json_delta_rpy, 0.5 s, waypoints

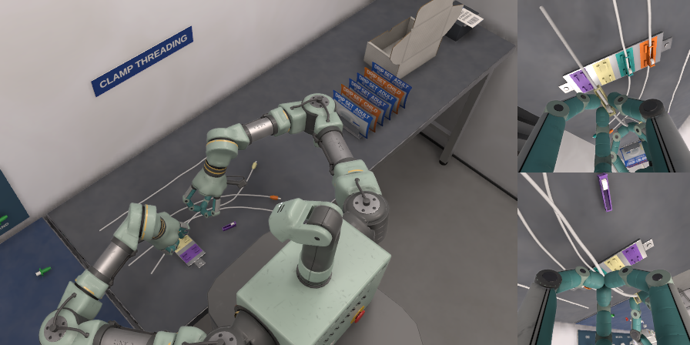R 452 -70 83, 2 38 -92, -39 85 35, 2, tips 0 -8 132, 8 5 133, -8 5 133. L 438 35 91, 9 -40 -91, 99 11 5, 10, tips 0 14 147, 9 -8 145, -10 -8 146. Base. Camera -203 421 1368, 40 -44 -81, -73 -68 2

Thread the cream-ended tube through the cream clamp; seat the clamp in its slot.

{"right": {"position": {"x": 0.4, "y": 1.2, "z": -57.4}, "rotation": {"roll": -4.3, "pitch": 0.3, "yaw": 0.0}, "grip": 0.00, "thumb": {"thumb_x": 0.0, "thumb_y": 1.2, "thumb_z": -1.0}, "index": {"index_x": -1.1, "index_y": -0.3, "index_z": -0.9}, "middle": {"middle_x": 1.1, "middle_y": -0.2, "middle_z": -0.6}}, "left": {"position": {"x": 11.0, "y": -26.5, "z": -43.1}, "rotation": {"roll": 12.5, "pitch": 3.3, "yaw": -5.8}, "grip": 0.00, "thumb": {"thumb_x": 0.0, "thumb_y": -5.0, "thumb_z": -2.5}, "index": {"index_x": -1.8, "index_y": 3.8, "index_z": -1.7}, "middle": {"middle_x": 1.7, "middle_y": 2.9, "middle_z": -1.1}}, "base": {"forward": 0.0, "left": 0.2, "turn_left": 0.0}}
